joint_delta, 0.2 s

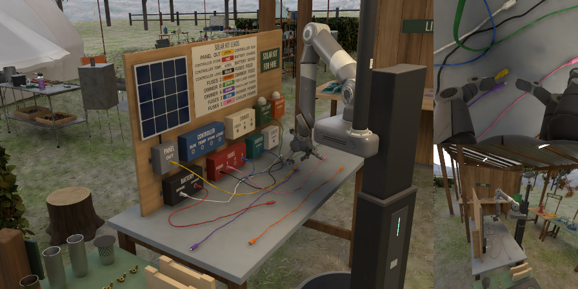R joints 17 52 12 139 39 -45 79, 463 -73 49, 38 -20 -90, -26 -96 11, 38, tips 0 -32 158, 30 124 157, 0 29 160, -30 124 158. Torso joints 897. Base. Camera -923 1365 851, 78 -53 -33, -57 -82 -4

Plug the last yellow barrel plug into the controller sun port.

R500507500497499494504501t500499500i500500500m500501500r500501499 B500500500
